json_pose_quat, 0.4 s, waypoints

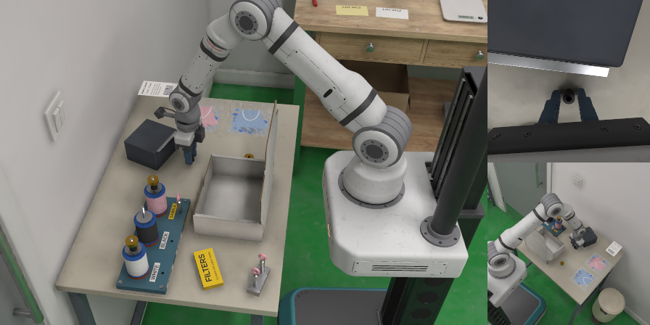R 543 -238 16, 0 0 -100, -25 -97 0, 27. Base. Camera 361 985 1182, 1 -72 -70, -100 -2 0
{"arm": {"position": [0.543, -0.238, 0.016], "rotation": [0.000, -0.992, 0.124, 0.002], "gripper": 0.027}, "base": [0.000, 0.000, 0.000]}

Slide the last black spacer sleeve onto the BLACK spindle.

{"arm": {"position": [0.543, -0.238, 0.017], "gripper": 0.008}}
